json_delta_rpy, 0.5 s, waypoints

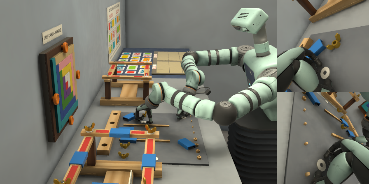R 473 148 6, 0 0 -100, 64 76 0, 20, tips 13 17 90, 14 63 91, 5 37 62. L 659 211 6, 0 0 -100, -87 49 0, 21, tips 13 -16 91, 14 -63 91, 5 -36 62. Base. Camera 575 1534 625, 8 -94 -33, -100 -8 0

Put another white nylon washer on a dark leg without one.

{"right": {"position": {"x": 0.1, "y": -0.2, "z": -0.8}, "rotation": {"roll": -0.1, "pitch": 0.0, "yaw": 0.0}, "grip": 0.14, "thumb": {"thumb_x": 1.5, "thumb_y": 5.3, "thumb_z": 0.7}, "index": {"index_x": 0.9, "index_y": -8.7, "index_z": 0.4}, "middle": {"middle_x": 0.0, "middle_y": 0.0, "middle_z": 0.1}}, "left": {"position": {"x": -0.1, "y": -0.1, "z": -0.6}, "rotation": {"roll": 0.1, "pitch": 0.1, "yaw": 0.0}, "grip": 0.15, "thumb": {"thumb_x": 1.0, "thumb_y": -5.1, "thumb_z": -0.5}, "index": {"index_x": 0.2, "index_y": 7.2, "index_z": -0.2}, "middle": {"middle_x": 0.0, "middle_y": 0.0, "middle_z": 0.5}}, "base": {"forward": 0.2, "left": -0.2, "turn_left": 0.0}}
